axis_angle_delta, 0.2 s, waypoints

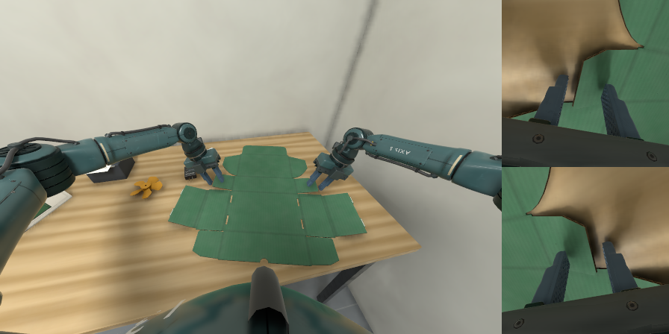R 556 -202 24, 0 35 -94, 0 -94 -35, 40. L 555 170 24, 0 -34 -94, 0 -94 34, 40. Base. Head 4 40. Camera 114 6 469, 76 5 -65, 7 -100 0

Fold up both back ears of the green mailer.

right position: 0.1 0.4 0.0; rotation: -0.96 -0.06 -0.27 0.1
left position: 0.0 -0.4 0.1; rotation: 0.82 0.37 0.44 0.1
base: 0.0 0.0 0.0
